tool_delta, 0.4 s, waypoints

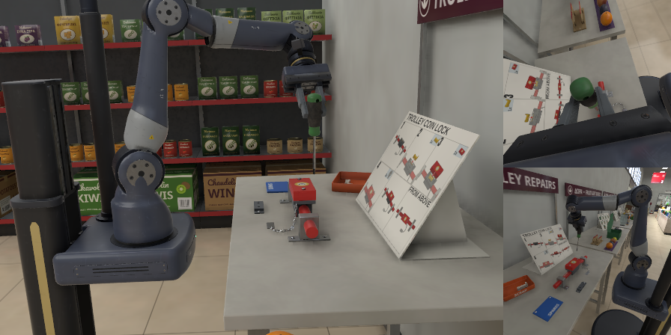R 142 130 1103, 12 77 -62, -99 4 -13, 33. Base. Camera 432, -1 23 97, 100 4 0

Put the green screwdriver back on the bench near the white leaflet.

R593477629489452535468 B500500500
